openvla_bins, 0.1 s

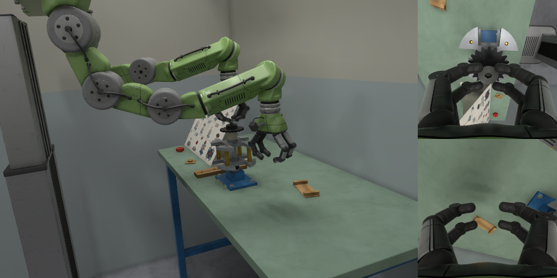R 193 64 1033, 9 96 26, -69 -13 71, 36, tips 18 -26 130, 18 26 130, -18 27 131, -18 -26 131. L 84 -64 1235, 9 96 25, -94 16 -31, 17, tips 19 18 130, 18 -15 131, -18 -15 131, -18 17 131. Base. Camera 485, -8 -97 -25

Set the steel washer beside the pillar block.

128 128 128 128 128 128 73 128 128 128 128 128 128 128 128 128 128 128 128 124 124 133 128 126 127 56 128 133 129 128 122 128 128 123 128 128 133 128 128 128 128
